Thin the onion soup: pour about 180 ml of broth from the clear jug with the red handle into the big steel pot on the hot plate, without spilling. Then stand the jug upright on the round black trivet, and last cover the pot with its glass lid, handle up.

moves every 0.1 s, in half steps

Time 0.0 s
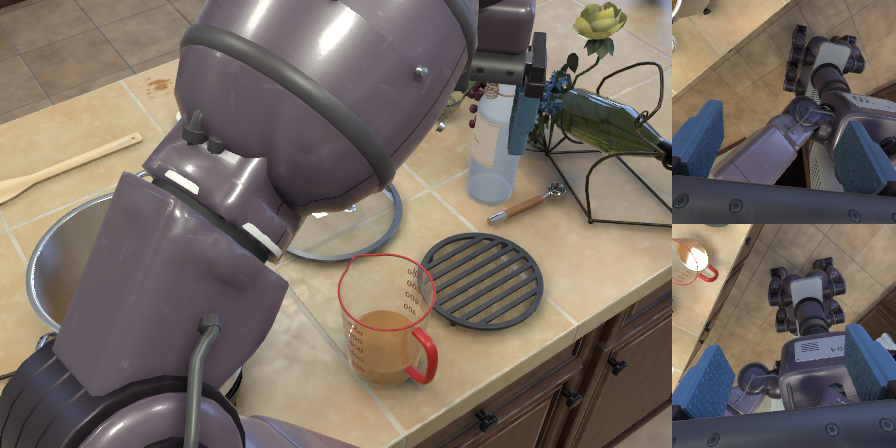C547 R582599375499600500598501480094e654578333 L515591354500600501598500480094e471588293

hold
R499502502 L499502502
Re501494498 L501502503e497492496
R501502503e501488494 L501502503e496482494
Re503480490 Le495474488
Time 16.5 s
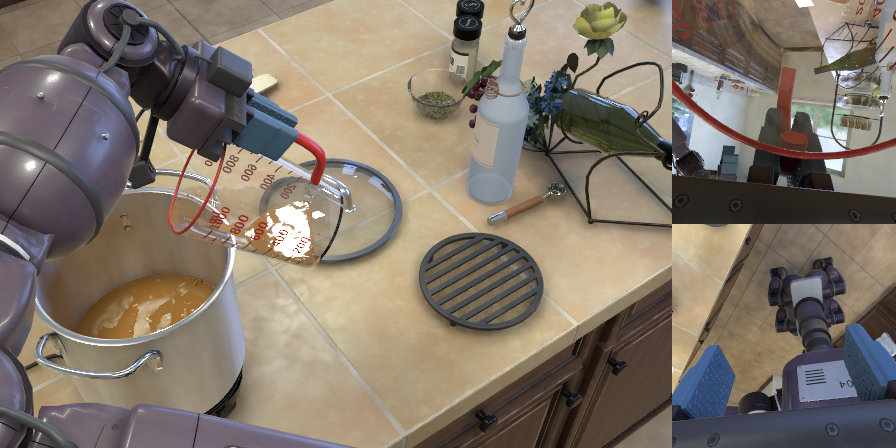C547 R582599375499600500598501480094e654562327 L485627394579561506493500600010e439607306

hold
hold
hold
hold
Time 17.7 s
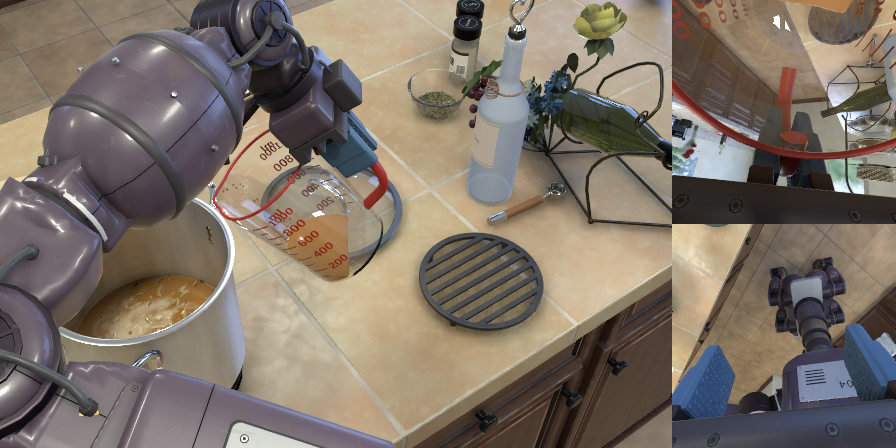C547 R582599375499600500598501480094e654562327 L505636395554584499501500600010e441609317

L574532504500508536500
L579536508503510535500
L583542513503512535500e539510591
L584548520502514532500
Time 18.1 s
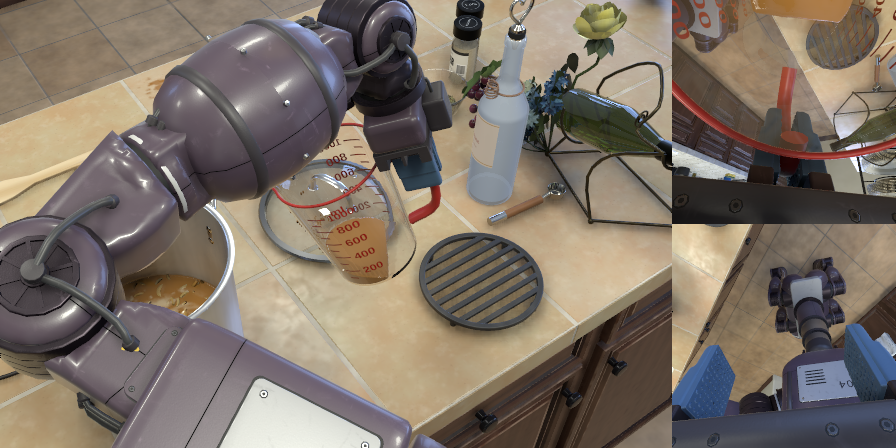C547 R582599375500600500598501480094e654562327 L521644397531595497509500600010e446612334

L584552524504516529500
L581558530504516524500
L580560533504518522500
L575562538504518520500
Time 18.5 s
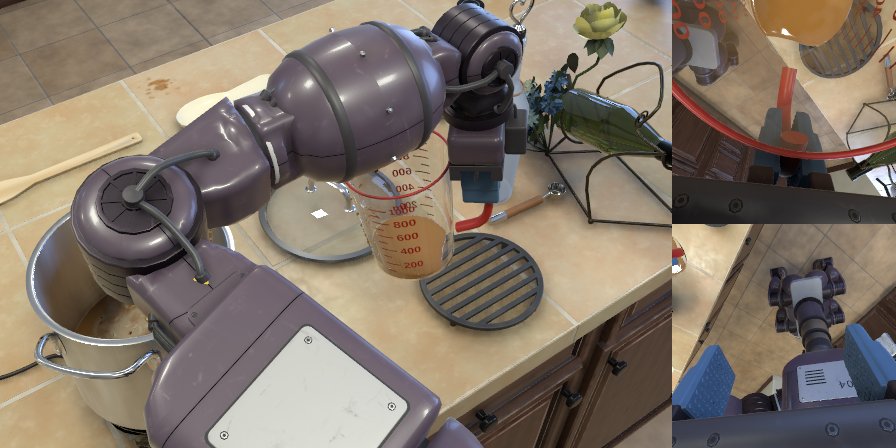C547 R582599375500600500598501480094e654562327 L538656404513599497521500598010e459617354

L573564541505518516500
L571566542504518513500
L571566542504518513500
L570566544504518513500
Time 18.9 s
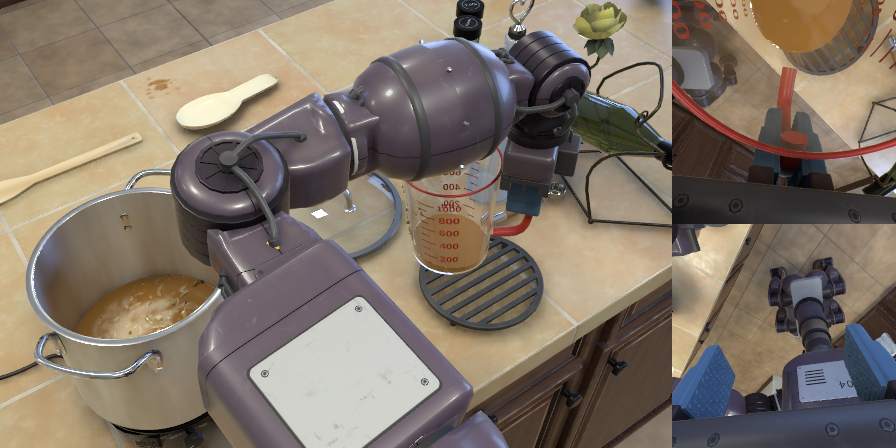C547 R582599375500600500598501480094e654562327 L553670413503600499534500594010e474624369

L568566543504518513500e581526552
L560572537505516512500e573526541
L547576530504512509500
L530578520504508506500
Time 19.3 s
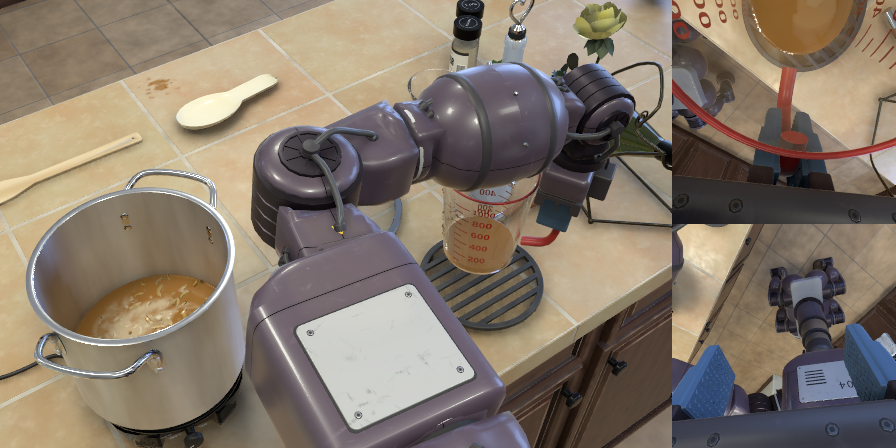C547 R582599375499600500598501480094e654561327 L565685420496600501544500590010e489630379

L515576510
L506560505
L501542503
L500520500
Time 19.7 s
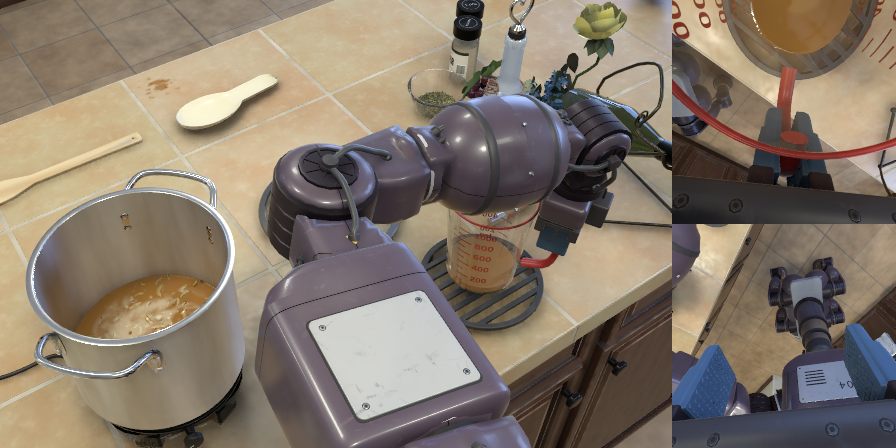C547 R582599375499600500598501480094e654562327 L567697421496600502545500590010e493637380

L498508499
hold
hold
L502512501501500503500
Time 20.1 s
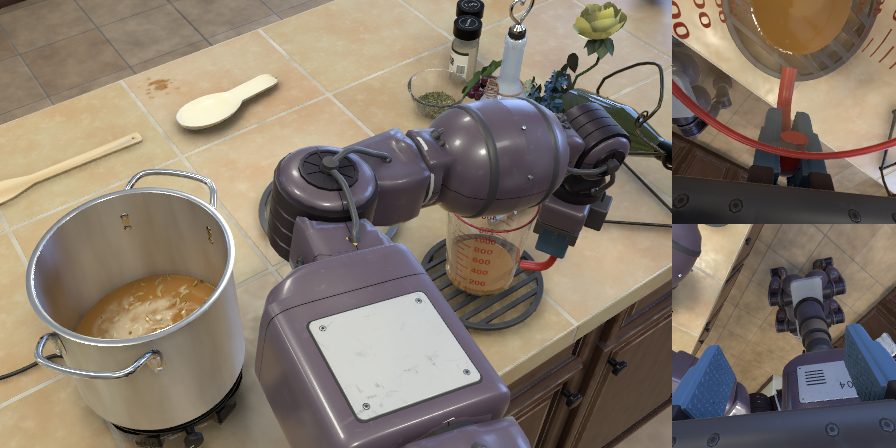C547 R582599375499600500598501480094e654562327 L567698421495600502544500590010e493638380

L504524502503500504500
L504528500
L502520501502500501532
L500510500
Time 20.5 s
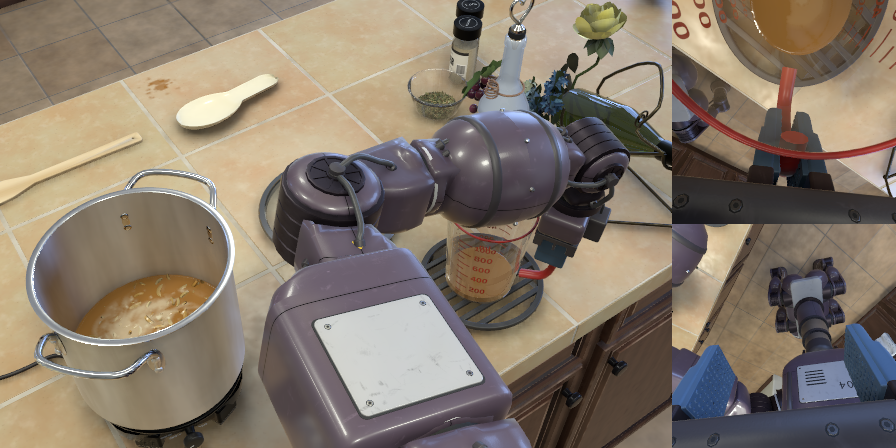C547 R582599375499600500598501480094e654562327 L567703421495600503544500590010e494640381

hold
hold
L500502500
hold
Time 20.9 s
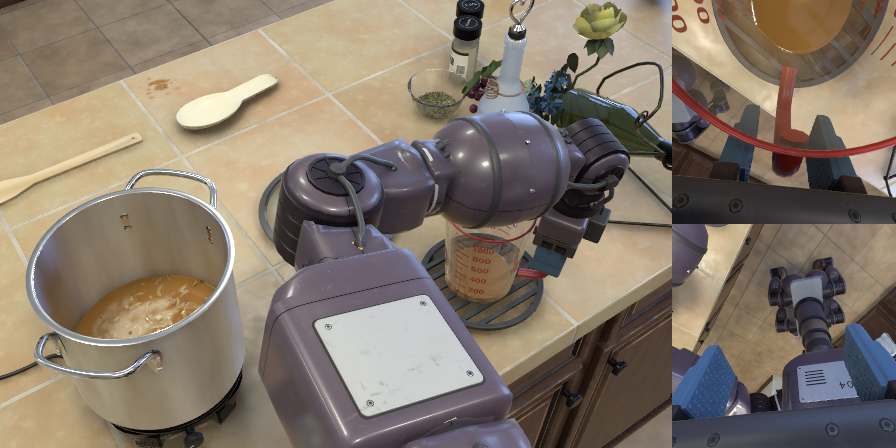C547 R582599375499600500598501480094e654562327 L567703421494600503544500590042e494640381

hold
hold
hold
L503472499
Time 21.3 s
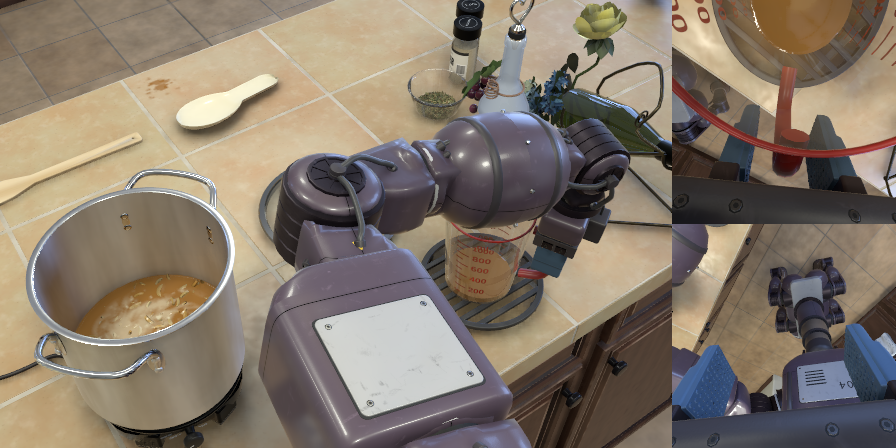C547 R582599375499600500598501480094e654562327 L567703421494600503544500590042e494640381

L504442497500500500540
L505410498500500500540
L500400500500502500540
L476408517500502500540
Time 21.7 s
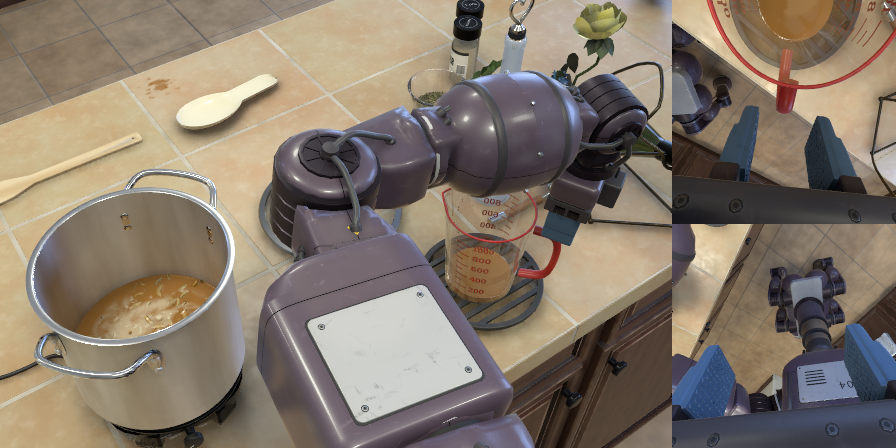C547 R582599375499600500598501480094e654562327 L568685421494600504545499589047e494633380

L444434537498504499540
L419464551498504499539
L408484559498504499500
L403498561498504499500
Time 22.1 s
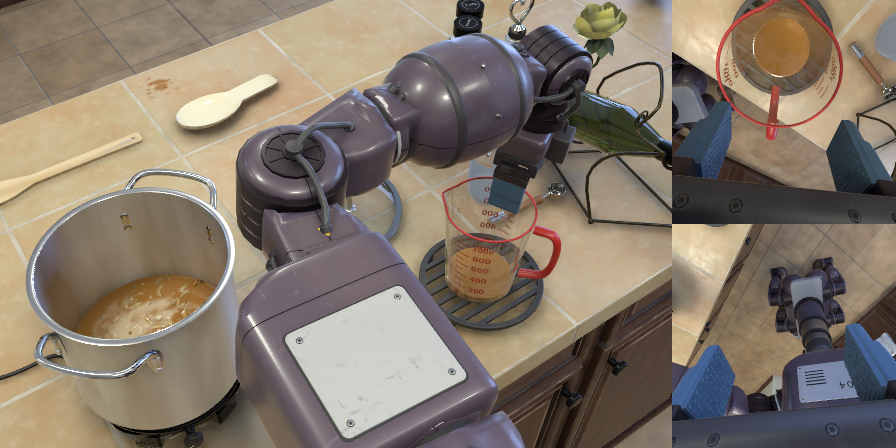C547 R582599375499600500598501480094e654562327 L551678432495600502548500588086e486628377

L403502561500506500500
L403510561500506500500
L405516560501506498500
L408530559
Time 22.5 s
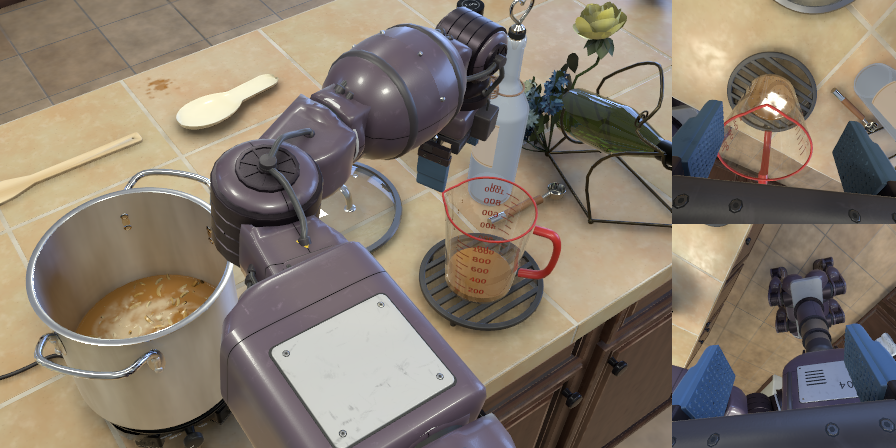C547 R582599375499600500598501480094e654562327 L531680444496600502551500586093e481630374

L411542556500504500500
L416556552500504500500
L422566548500504500500
L429576543500504500500
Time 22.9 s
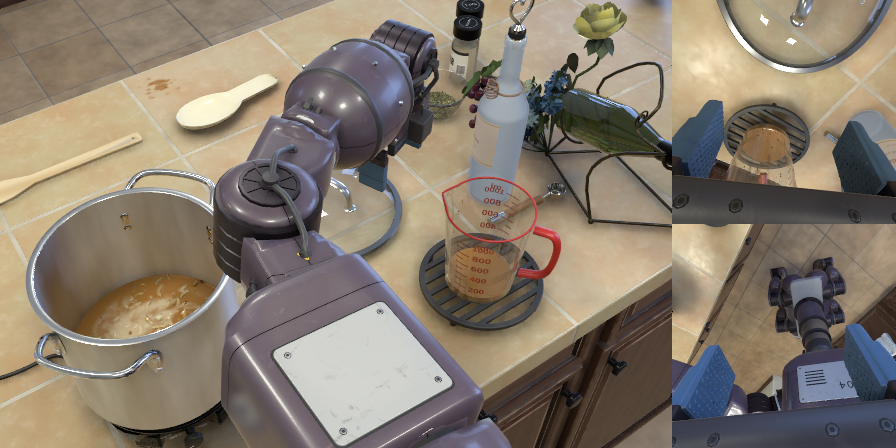C547 R582599375499600500598501480094e654562327 L513692455497600502554500584093e480636374

L441580538500504500500
L457566528
L475544519
L489520508
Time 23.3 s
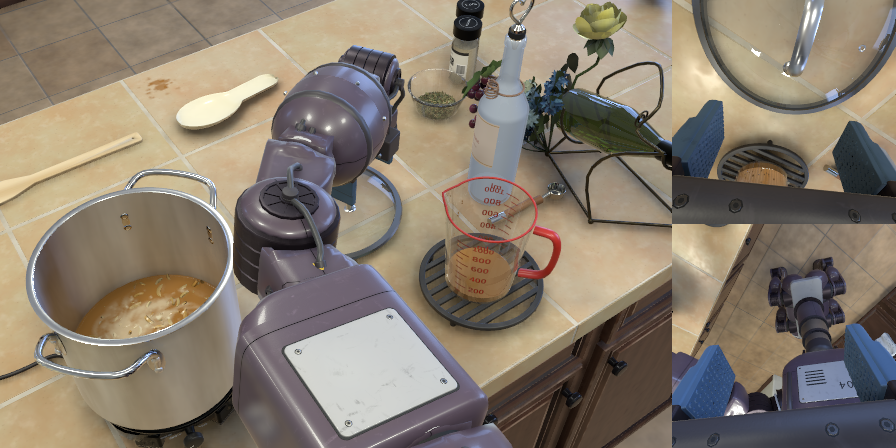C547 R582599375499600500598501480094e654562327 L505704460497600501555500584093e484644376

hold
L500502500
hold
L498502504500502500460
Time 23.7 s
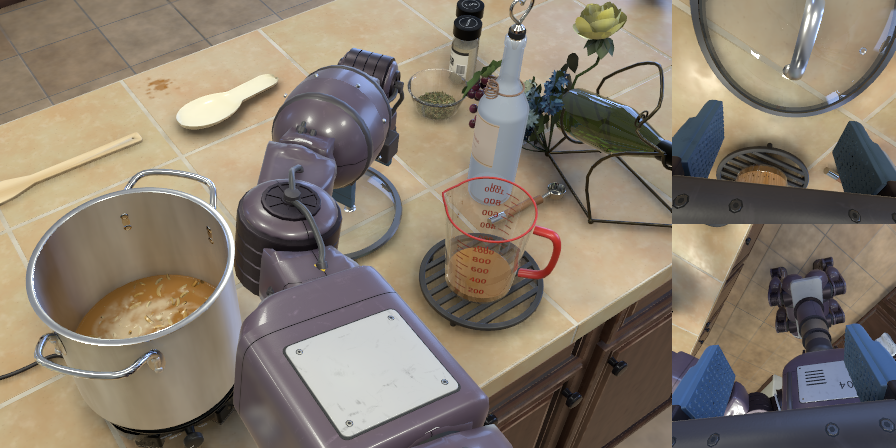C547 R582599375499600500598501480094e654562327 L505704460497600502555500584093e484645376

L485510513503502504460
L470520525507504508460
L454534538509504513500
L451544545509504513460
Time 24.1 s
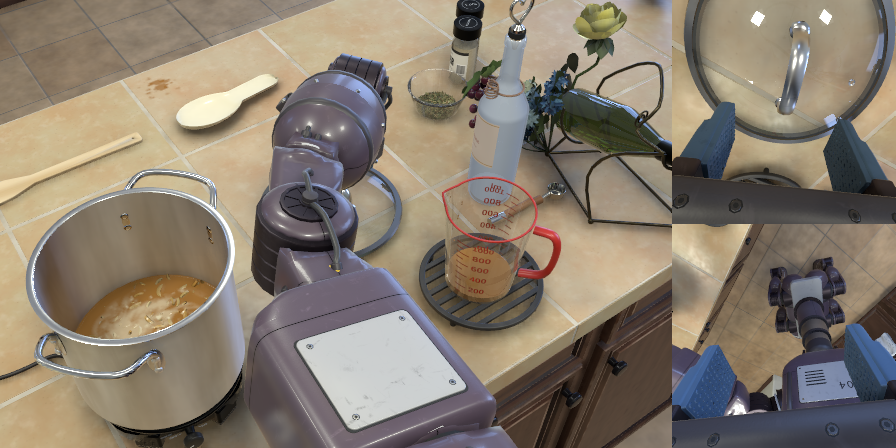C547 R582599375499600500598501480094e654562327 L498709466491599506557500582069e488647378

L462546535506504510466
L477542520
L488534510503500504500
L493528505
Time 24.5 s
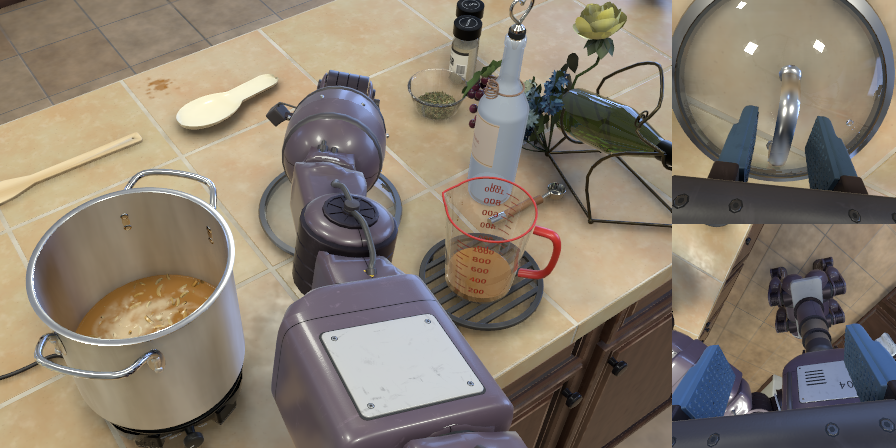C547 R582599375499600500598501480094e654562327 L493718470487599509558500582042e498654381

L498518504502500501500
hold
hold
hold
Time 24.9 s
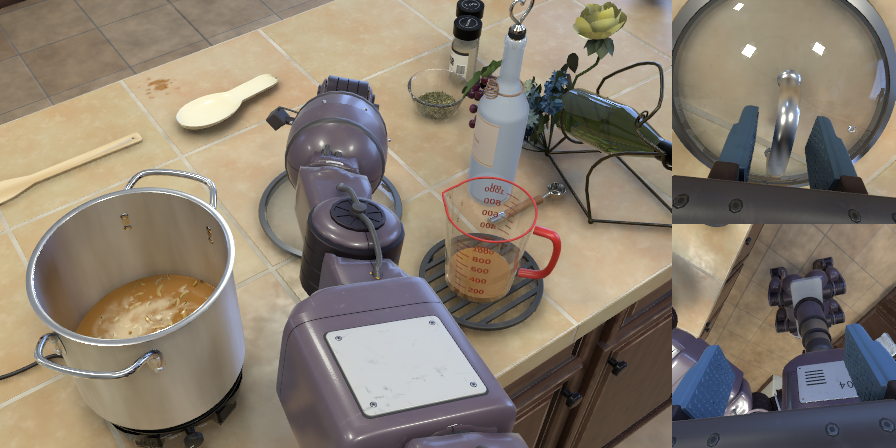C547 R582599375499600500598501480094e654562327 L493719470487599509558500581042e500655381

L500500500500500500460
L500500500500500500460
L500500500500500500460
hold
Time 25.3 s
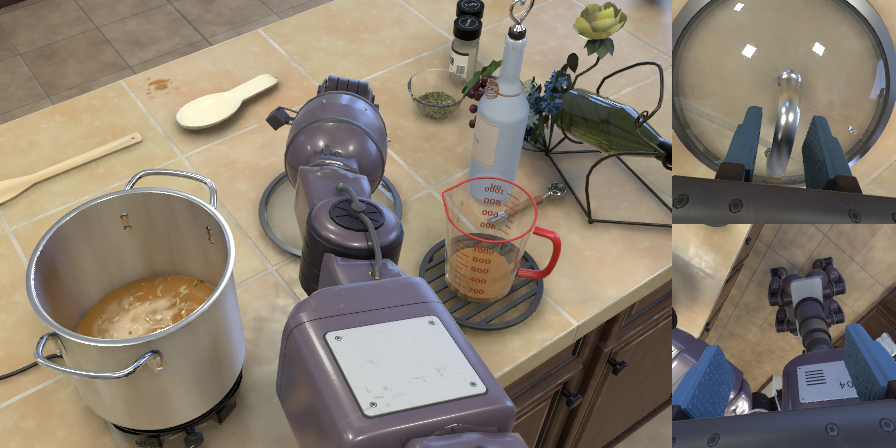C547 R582599375499600500598501480094e654562327 L493719470487599509558500581030e500655381

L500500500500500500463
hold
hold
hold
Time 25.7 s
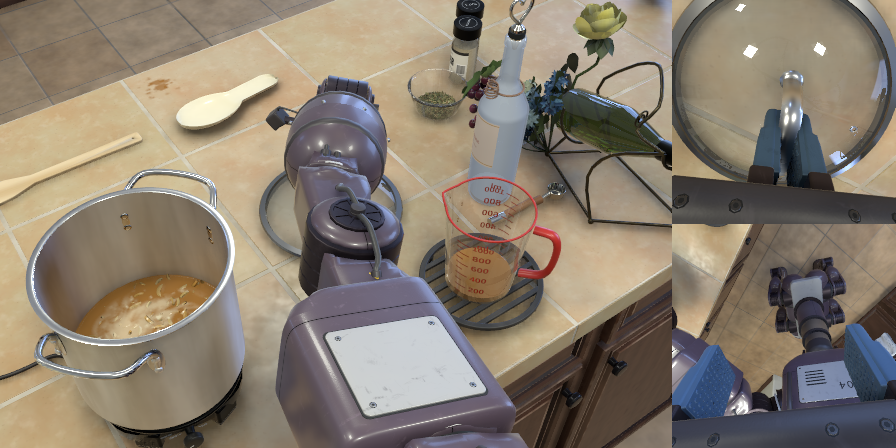C547 R582599375499600500598501480094e654562327 L493719470487599509558500581010e500655381

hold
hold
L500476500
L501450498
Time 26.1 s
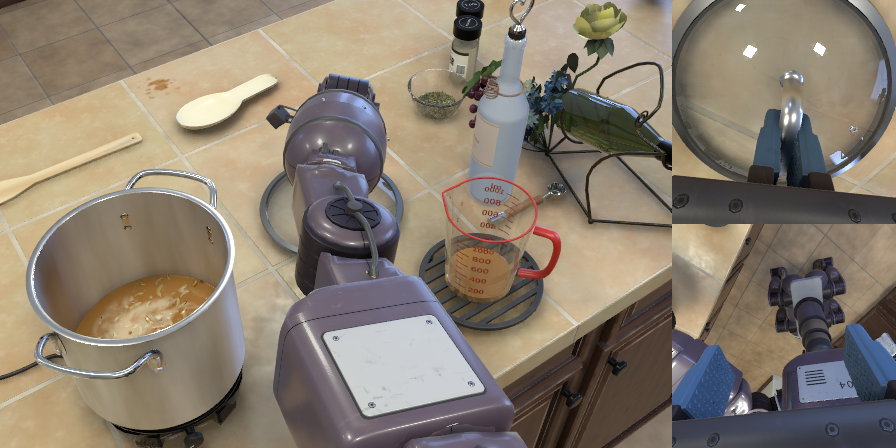C547 R582599375499600500598501480094e654562327 L493717470487599509558500581010e499655381

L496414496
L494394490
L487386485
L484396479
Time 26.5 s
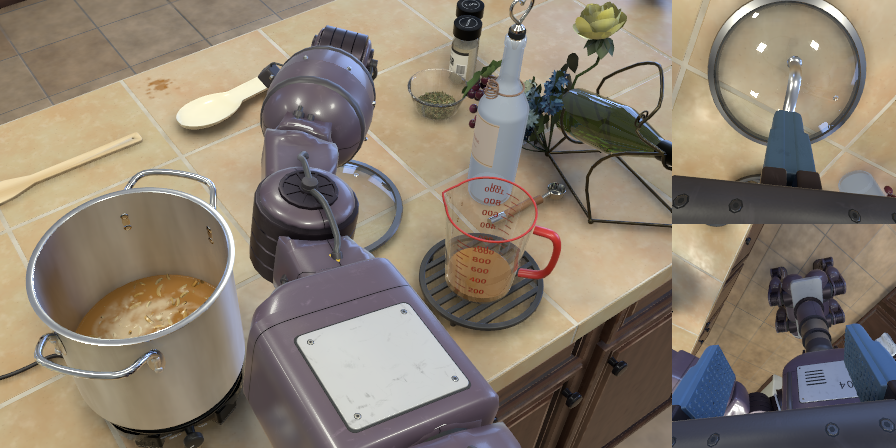C547 R582599375499600500598501480094e654561327 L491696468487599510558500581000e488642378

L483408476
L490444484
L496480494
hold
